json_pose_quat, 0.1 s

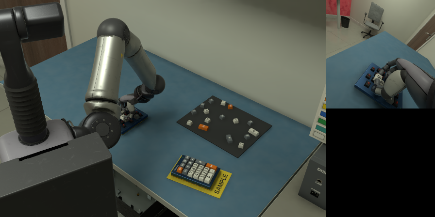R 374 -349 845, -11 32 -94, 95 31 0, 5, tips 15 25 91, 16 50 92, 5 36 57, -8 35 51. Base. Camera -682 65 1787, 68 -38 -62, -48 -88 1
{"arm": {"position": [0.374, -0.349, 0.845], "rotation": [0.140, -0.580, -0.796, -0.100], "gripper": 0.005, "thumb": [0.015, 0.025, 0.091], "index": [0.016, 0.050, 0.092], "middle": [0.005, 0.036, 0.057], "ring": [-0.008, 0.035, 0.051]}, "base": [0.000, 0.000, 0.000]}

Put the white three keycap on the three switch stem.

{"arm": {"position": [0.375, -0.343, 0.841], "rotation": [0.141, -0.566, -0.806, -0.099], "gripper": 0.000, "thumb": [0.014, 0.028, 0.090], "index": [0.015, 0.048, 0.091]}}
